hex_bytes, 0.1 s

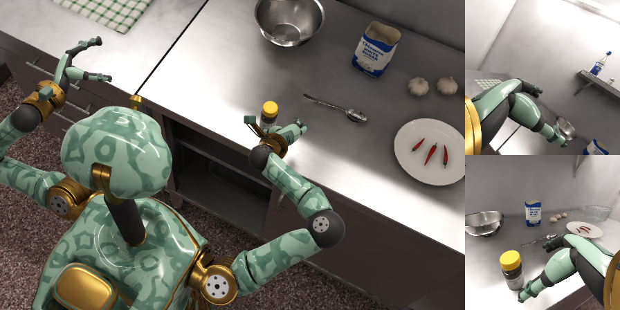R 141 1107 655, -18 74 64, 96 0 28, 81, tips 13 -10 103, 18 89 104, 3 90 105. L -259 900 695, 94 10 33, 32 8 -94, 81, tips 13 10 103, 18 -89 104, 3 -89 105. Camera 2114, 2 89 46, 100 -2 0

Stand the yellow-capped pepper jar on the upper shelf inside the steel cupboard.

8127FF8788008008000A9800800800800800800800800800800800800800800800000800800800800800800800800800
